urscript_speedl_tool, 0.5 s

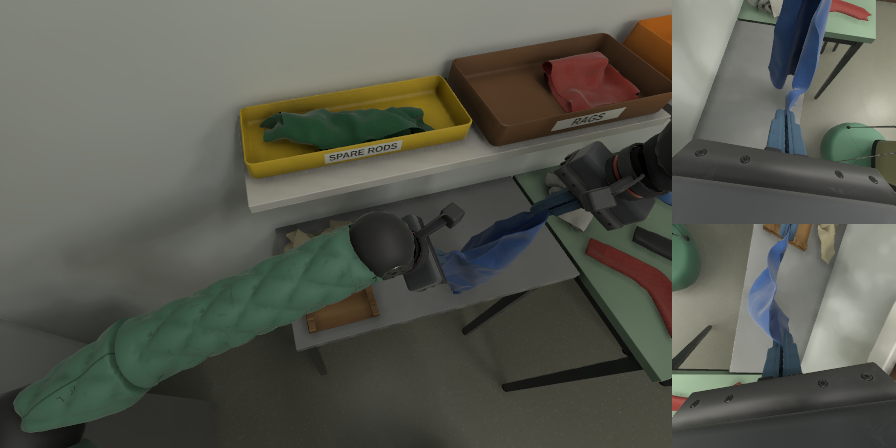R 328 437 293, -29 93 24, -64 -37 67, 2. L 170 521 247, 59 76 27, 25 15 -96, 2. Base. Camera 748, -2 85 52, 100 3 0

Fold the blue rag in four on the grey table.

speedl(in_tool([-0.006, -0.030, 0.041, -0.02, 0.00, 0.56]), a=5) # right
rq_move(255) # right
speedl(in_tool([-0.003, -0.005, -0.047, 0.17, -0.44, 0.01]), a=5) # left
rq_move(255) # left
set_base([0.000, 0.000, 0.000])
